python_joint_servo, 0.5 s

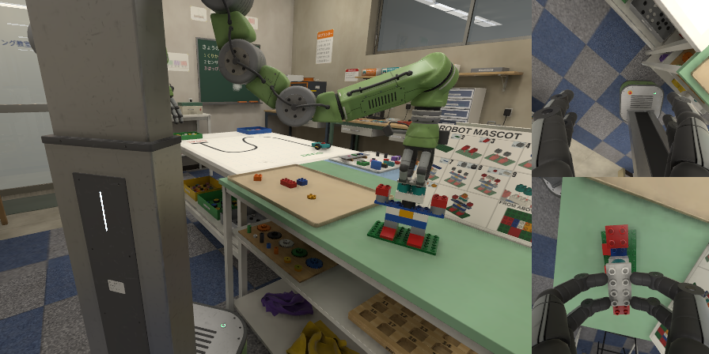R joints 87 14 29 68 124 143 57, 102 -676 152, 0 0 -100, 93 -36 0, 26, tips 18 -22 130, 18 20 130, -18 20 130, -18 -21 130. L joints 6 -45 92 70 70 -160 154, 397 230 242, 0 0 -100, 0 -100 0, 126, tips 18 74 147, 18 -74 147, -18 -74 147, -18 74 147. Torso joints 748. Base. Camera -630 -495 369, 92 25 -30, 27 -96 1
right.servo_j([1.524, 0.239, 0.501, 1.189, 2.157, 2.498, 0.998])
right.gripper.move(0.026)
right.move_thumb(0.018, -0.022, 0.130)
right.move_index(0.018, 0.020, 0.130)
right.move_middle(-0.018, 0.020, 0.130)
right.move_ring(-0.018, -0.021, 0.130)
left.servo_j([0.104, -0.780, 1.603, 1.218, 1.226, -2.787, 2.692])
left.gripper.move(0.126)
left.move_thumb(0.018, 0.074, 0.147)
left.move_index(0.018, -0.074, 0.147)
left.move_middle(-0.018, -0.074, 0.147)
left.move_ring(-0.018, 0.074, 0.147)
torso.move(0.748)
base.move(0.000, 0.000, 0.000)

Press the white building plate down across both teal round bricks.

right.servo_j([1.529, 0.254, 0.488, 1.179, 2.166, 2.485, 1.003])
right.gripper.move(0.023)
right.move_thumb(0.018, -0.022, 0.129)
right.move_index(0.018, 0.017, 0.129)
right.move_middle(-0.018, 0.017, 0.129)
right.move_ring(-0.018, -0.016, 0.128)
left.servo_j([0.102, -0.781, 1.605, 1.218, 1.225, -2.787, 2.694])
